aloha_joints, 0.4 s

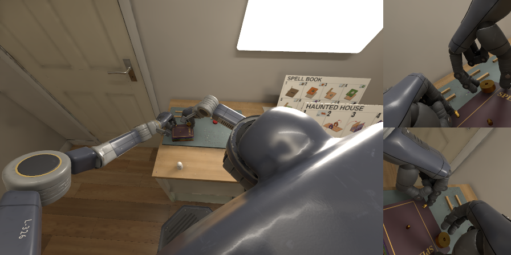R joints 91 53 -92 110 40 -65 23, 450 -349 69, 0 0 -100, 100 -9 0, 36, tips 15 21 125, 24 73 126, 6 72 125, -10 40 66, -22 40 59. L joints -18 78 -121 45 48 8 68, 515 -296 54, 1 -49 -87, -50 75 -43, 0, tips 21 -44 80, 18 -47 124, 6 -43 74, -10 -40 66, -22 -39 60. Torso joints 573. Base. Head -41 52. Camera 90 -52 627, 46 -41 -79, -66 -75 0
[-0.311, 1.357, -2.109, 0.790, 0.836, 0.132, 1.181, 0.00, 0.021, -0.044, 0.080, 0.018, -0.047, 0.124, 0.006, -0.043, 0.074, -0.010, -0.040, 0.066, -0.022, -0.039, 0.060, 1.588, 0.931, -1.613, 1.916, 0.702, -1.142, 0.406, 0.38, 0.015, 0.021, 0.125, 0.024, 0.073, 0.126, 0.006, 0.072, 0.125, -0.010, 0.040, 0.066, -0.022, 0.040, 0.059, 0.573, 0.000, 0.000, 0.000, -0.720, 0.902]

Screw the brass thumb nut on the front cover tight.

[-0.311, 1.357, -2.109, 0.790, 0.836, 0.132, 1.181, 0.00, 0.021, -0.044, 0.080, 0.017, -0.048, 0.124, 0.006, -0.043, 0.074, -0.010, -0.040, 0.066, -0.022, -0.039, 0.061, 1.591, 0.928, -1.616, 1.917, 0.698, -1.141, 0.406, 0.16, 0.015, 0.032, 0.125, 0.024, 0.067, 0.125, 0.006, 0.062, 0.125, -0.010, 0.041, 0.066, -0.021, 0.040, 0.059, 0.573, 0.000, 0.000, 0.000, -0.719, 0.902]
